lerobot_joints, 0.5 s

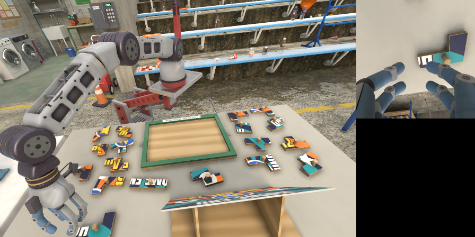R joints 77 69 41 5 55 -108, 486 -814 868, 13 -23 -97, 88 47 1, 34, tips 18 -25 147, 18 25 146, -18 25 146, -18 -25 146. Torso joints 414. Base. Camera 872 -768 1335, -48 63 -61, 83 55 -8
{"j1.pos": 77.1, "j2.pos": 69.3, "j3.pos": 41.4, "j4.pos": 5.3, "j5.pos": 54.9, "j6.pos": -107.7, "grip.pos": 27, "thumb_x.pos": 18.4, "thumb_y.pos": -25.0, "thumb_z.pos": 146.8, "index_x.pos": 18.4, "index_y.pos": 25.2, "index_z.pos": 146.1, "middle_x.pos": -18.4, "middle_y.pos": 25.2, "middle_z.pos": 146.1, "ring_x.pos": -18.4, "ring_y.pos": -25.2, "ring_z.pos": 146.1, "t1.pos": 414.3, "forward.pos": 0.0, "left.pos": 0.0, "turn_left.pos": 0.0}

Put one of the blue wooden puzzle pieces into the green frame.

{"j1.pos": 73.0, "j2.pos": 69.1, "j3.pos": 41.7, "j4.pos": 3.1, "j5.pos": 56.5, "j6.pos": -102.5, "grip.pos": 27, "thumb_x.pos": 18.4, "thumb_y.pos": -25.4, "thumb_z.pos": 147.1, "index_x.pos": 18.4, "index_y.pos": 25.4, "index_z.pos": 146.1, "middle_x.pos": -18.4, "middle_y.pos": 25.4, "middle_z.pos": 146.1, "ring_x.pos": -18.4, "ring_y.pos": -25.4, "ring_z.pos": 146.1, "t1.pos": 414.3, "forward.pos": -0.1, "left.pos": -0.1, "turn_left.pos": 0.0}
